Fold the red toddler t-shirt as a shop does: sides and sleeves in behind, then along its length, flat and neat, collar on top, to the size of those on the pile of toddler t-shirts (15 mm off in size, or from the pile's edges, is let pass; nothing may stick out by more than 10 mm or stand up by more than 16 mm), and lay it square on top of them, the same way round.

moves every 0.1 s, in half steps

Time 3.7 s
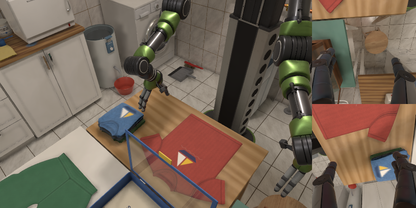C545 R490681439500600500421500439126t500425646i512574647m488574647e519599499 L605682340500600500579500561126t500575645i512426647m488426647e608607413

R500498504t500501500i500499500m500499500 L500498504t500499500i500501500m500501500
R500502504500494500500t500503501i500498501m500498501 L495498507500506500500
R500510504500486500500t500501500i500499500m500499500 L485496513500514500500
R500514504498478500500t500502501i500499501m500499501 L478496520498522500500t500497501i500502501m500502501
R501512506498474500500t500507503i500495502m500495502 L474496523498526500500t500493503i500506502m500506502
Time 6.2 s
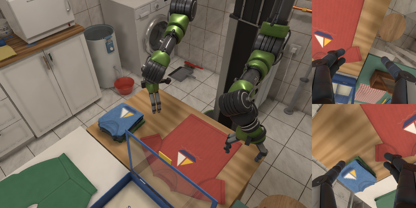C545 R488686440500600500527500404091t500446646i512554647m488554647e526601498 L569680364500600500586500448082t500548646i512449648m488449648e603622444

R498492504500458500500 L459494532498542500500t500505499
R498490504500458500500 L457494532498542502500t500504499i500499499m500499499
R499490506500460502500t500502500i500498500m500498500 L457494530500540502500
R498490504498460502500t500508500i500494500m500494500 L457494532500540500500t500500499i500500499m500500499
R498490504498458500500t500505500i500496500m500496500 L457492532500542500500t500497500i500502500m500502500
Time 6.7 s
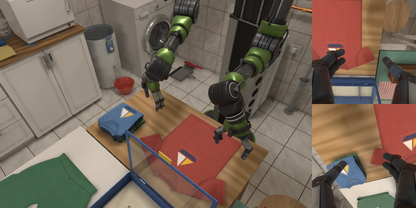C545 R488684440500600500556500417083t500450646i512550647m488550647e530607503 L560680371501600500565500424088t500553645i512448646m488448646e604624450

R498490504500458500500t500514499i500488500m500488500 L457492532500542500500t500490500i500508500m500508500
R499488506500458500500t500502500i500498500m500498500 L459492532500542502500t500495500i500504500m500504500
R498488504500460502500t500499500i500499500m500499500 L459492532500540502500t500487500i500511500m500511500
R498486504500460500500 L459490530500540502500t500501500i500501500m500501500
R498486504500460500500t500499500i500499500m500499500 L459490530500540500500t500501500i500501500m500501500
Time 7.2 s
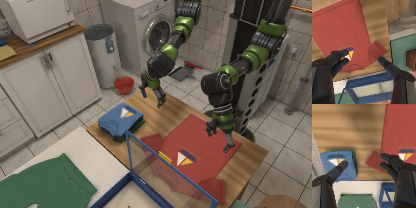C545 R487681441501600501580500439075t500453645i512546647m488546647e534611509 L550678377500600500537500407070t500543646i512456647m488456647e605625454

R498486504498460500500t500501500 L459490532500540500500
R498486504498460500500t500501500i500499500m500499500 L459490532500540500500t500499500i500501500m500501500
R498484504498460500500t500503500i500498500m500498500 L459488530500540502500t500497500i500502500m500502500
R499484506500462502500t500511499i500492500m500492500 L460486528500538502500t500492500i500506500m500506500
R498484504500462502500t500503500i500498500m500498500 L463488530500538502500t500496500i500503500m500503500
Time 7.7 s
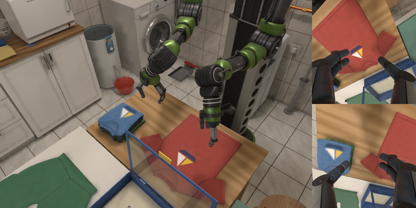C545 R487678441500600500594500466064t500460645i512541647m488541647e536615515 L541676383500600500508500400064t500540645i512459647m488459647e605625456

R498484504500464500500t500512498i500490499m500490499 L462488528500536500500t500490499i500509500m500509500
R498484504500464500500t500499500i500499500m500499500 L462488528500536500500t500501500i500501500m500501500
R498484504500464500500t500499500i500499500m500499500 L462486528500536500500t500501500i500501500m500501500
R498484504498464500500i500501500m500501500 L464486527500536502500
R498482504498466500500t500500501i500499500m500499500 L466486527500534502500t500499500i500501500m500501500
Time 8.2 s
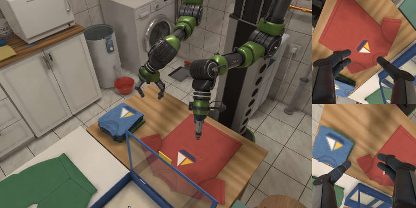C545 R486675441500600500600500494060t500461645i512538646m488538646e538618520 L532673389500600500479500402060t500539645i512462647m488462647e605625458

R498482504500468500500t500503500i500498500m500498500 L466486525500532502500t500497500i500502500m500502500
R498482504500468500500t500508500i500495500m500495500 L466486525500532500500t500493499i500505499m500505499
R498482502500468500500t500503500i500497500m500497500 L468486525500532500500t500497500i500503500m500503500
R500484504498470500500t500509499i500492499m500492499 L470486523500530500500i500501500m500501500
R500482504498470500500t500499500i500499500m500499500 L470484523500530502500i500500501m500500501
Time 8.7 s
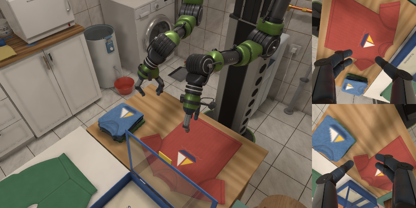C545 R486671442500600500598500519046t500469645i512532646m488532646e538620524 L525671394501600500456501410052t500535645i512465646m488465646e604625458

R500482504500472500500t500499500i500499500m500499500 L470484523500530502500
R500482502500472500500 L472484521500528502500t500497500i500502500m500502500
R498484502500474500500 L474486521500526500500t500493499i500505499m500505499
R498486502500480500500 L479490516500520500500t500500501i500501500m500501500
L489494511t500502500
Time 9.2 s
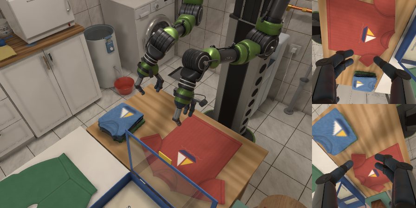C545 R485668442500600501593500537049t500467645i512533646m488533646e539621526 L519668398500600500440500420047t500532645i512468646m488468646e602625458

hold
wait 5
R502498504 L502498504
hold
hold
R502498504
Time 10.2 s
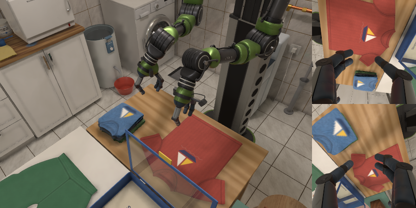C545 R486668442500600500593500538049t500466645i512533646m488533646e539621526 L519668399500600500439500421050t500534645i512467647m488467647e602625458

hold
hold
B501501501
B508504506
B519510514
B530517522
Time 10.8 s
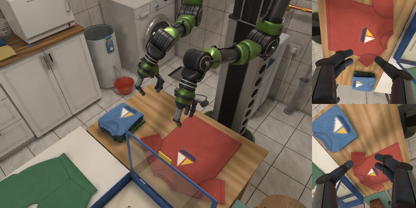C545 R486667438500600500592500540049t500466645i512533646m488533646e537621521 L520667394500600500441500419050t500534645i512467647m488467647e602625454

B539522529
B544524533
B544525533
B539522529
B530517523
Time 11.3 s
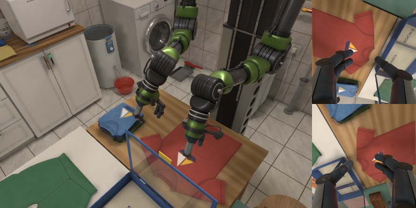C545 R486668398500600501587499550049t500466645i512533646m488533646e529621490 L525669359500600501450501413050t500534645i512467647m488467647e600625430

L507490515 B519511515
hold
hold
R499498508
hold
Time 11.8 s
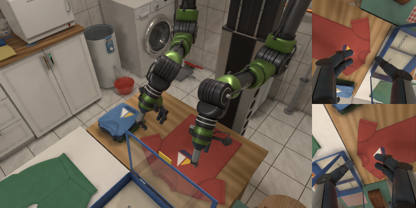C545 R489667393500600500585500552049t500466645i512533646m488533646e528621484 L529667355500600500453500412050t500534645i512467647m488467647e601625426

hold
R499502492500498500500
hold
hold
hold
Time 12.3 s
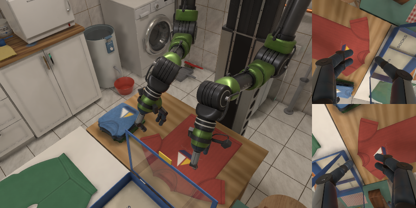C545 R488668391500600500585500553049t500466645i512533646m488533646e527621483 L528668353500600501453501412050t500534645i512467647m488467647e601625425

hold
hold
hold
R500500500
R500508500e500508498 L502508500e498508498
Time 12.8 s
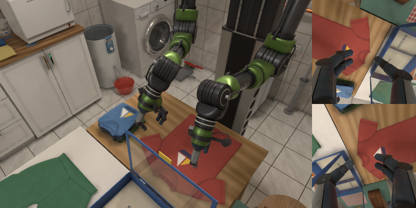C545 R488668391500600500585500553049t500466645i512533646m488533646e527621483 L528668354500600500453500412050t500534645i512467647m488467647e601625425

R502520502e500522498 L502520502e498522498
R502536504e500538498 L502536504e498538498
R502550504e500548498 L500550504e498548498
R500562504e500552498 L500562504e500552500
R500560502e500552498 L500560502e500552500
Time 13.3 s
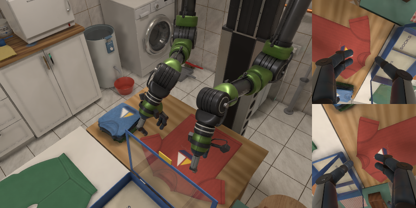C545 R489676392500600500585500553049t500466645i512533646m488533646e528629483 L528677354500600500453500412050t500534645i512467647m488467647e601633426

R500554502e500550498 L500554502e498550498
R500548502e500548498 L500548502e498550498
R500546502e500548498 L500546502e498548498
R500548502e500548498 L502548502e498548498
R500548502e500548498 L502546502e498548498
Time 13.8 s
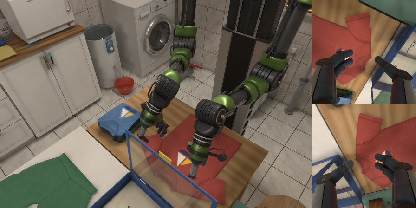C545 R488688391500600500585500553049t500466645i512533646m488533646e528640484 L528688354500600500453500412050t500534645i512467647m488467647e601644426

R500546502e500548498 L500546502e498548498
R502546502e500548498 L500546502e498548498
R502544502e500548498 L500544502e498548498
R502538502e500548496 L500538502e498548498
R500522502e498536496 L500522502e498536496
